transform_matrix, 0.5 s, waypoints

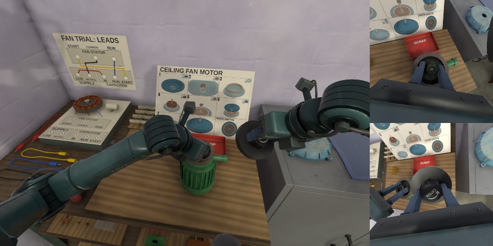R 471 -109 255, 47 31 -83, 27 -94 -19, 48. L 472 48 180, 58 -31 -76, -48 -88 -1, 32. Base. Head 12 40. Camera 113 17 578, 75 15 -64, 20 -98 0
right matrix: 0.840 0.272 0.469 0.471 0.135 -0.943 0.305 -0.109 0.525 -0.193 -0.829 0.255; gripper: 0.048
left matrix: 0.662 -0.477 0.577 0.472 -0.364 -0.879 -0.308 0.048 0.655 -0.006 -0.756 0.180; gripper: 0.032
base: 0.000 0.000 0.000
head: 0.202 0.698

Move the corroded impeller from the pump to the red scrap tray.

right matrix: 0.840 0.272 0.470 0.470 0.135 -0.943 0.305 -0.109 0.526 -0.193 -0.828 0.256; gripper: 0.039
left matrix: 0.662 -0.477 0.578 0.473 -0.362 -0.879 -0.311 0.047 0.656 -0.003 -0.755 0.188; gripper: 0.000
